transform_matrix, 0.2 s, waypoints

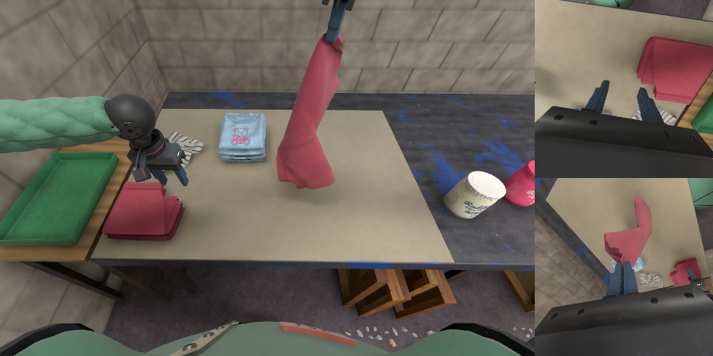R 624 -122 1343, 25 0 -97, -90 36 -23, 3. L 516 249 1027, 2 -8 -100, 12 99 -8, 50. Base. Head 0 52. Camera 138 2 1520, 62 0 -79, 0 -100 0
right matrix: -0.350 -0.903 0.248 0.624 -0.932 0.363 0.003 -0.122 -0.093 -0.230 -0.969 1.343; gripper: 0.003
left matrix: -0.993 0.116 0.024 0.516 0.114 0.990 -0.083 0.249 -0.034 -0.080 -0.996 1.027; gripper: 0.050
base: 0.000 0.000 0.000
head: -0.001 0.899

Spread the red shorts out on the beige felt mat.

right matrix: -0.200 -0.953 0.228 0.624 -0.978 0.207 0.009 -0.124 -0.056 -0.221 -0.974 1.344; gripper: 0.005
left matrix: -0.974 0.220 0.048 0.525 0.209 0.964 -0.166 0.238 -0.083 -0.152 -0.985 1.031; gripper: 0.053
